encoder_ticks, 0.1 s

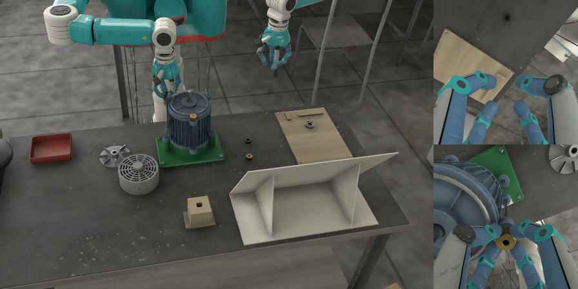R joints 87 32 -74 96 91 -89 -120, 424 -48 225, 0 0 -100, -93 -37 0, 17, tips 0 -15 123, 15 0 123, 0 15 123, -15 0 123. L joints 75 74 -57 115 -81 96 -41, 408 297 298, 0 0 -100, -16 -99 0, 31, tips 0 23 123, 22 0 123, 0 -22 123, -22 0 123. Torso joints 467. Base. Camera 1606 -150 1118, -71 16 -69, 19 98 4
3040,2410,1209,3146,3079,1037,682,17,0,-15,123,15,0,123,0,15,123,-15,0,123,2901,2892,1394,3360,1131,3141,1582,31,0,23,123,22,0,123,0,-22,123,-22,0,123,467,0,0,2048

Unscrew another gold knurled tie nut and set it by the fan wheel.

3046,2414,1216,3145,3088,1030,690,2,0,-7,119,3,0,117,0,2,117,-3,0,117,2913,2856,1387,3341,1124,3154,1553,32,0,23,123,23,0,123,0,-22,123,-23,0,123,467,0,0,2048
